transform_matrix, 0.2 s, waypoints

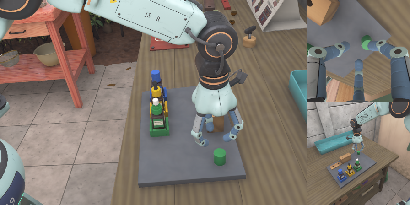R 548 198 909, -1 0 -100, 44 -90 -1, 41, tips 0 -28 147, 25 14 146, -25 14 146. Camera 624 -333 1423, -30 74 -60, 95 28 -12
matrix: 0.899 0.437 -0.006 0.548 0.437 -0.899 0.004 0.198 -0.003 -0.006 -1.000 0.909; gripper: 0.041; thumb: 0.000 -0.028 0.147; index: 0.025 0.014 0.146; middle: -0.025 0.014 0.146

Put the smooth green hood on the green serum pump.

matrix: 0.899 0.437 0.000 0.562 0.437 -0.899 0.002 0.184 0.001 -0.001 -1.000 0.896; gripper: 0.040; middle: -0.024 0.014 0.146
